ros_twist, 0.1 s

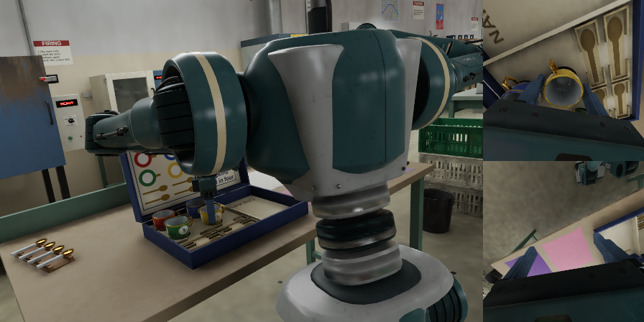R 305 -371 308, 0 0 -100, 0 100 0, 110. L 478 70 57, 0 0 -100, -94 34 0, 71. Base. Camera -451 379 449, 88 -40 -24, -43 -90 -10

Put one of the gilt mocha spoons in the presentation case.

right_twist: {linear: {x: 0.000, y: 0.000, z: 0.000}, angular: {x: 0.00, y: 0.00, z: 0.00}}
right_gripper: {position: 0.110}
left_twist: {linear: {x: 0.001, y: 0.000, z: 0.050}, angular: {x: 0.00, y: 0.00, z: 0.00}}
left_gripper: {position: 0.071}
cmd_vel: {linear: {x: 0.000, y: 0.000}, angular: {z: 0.00}}
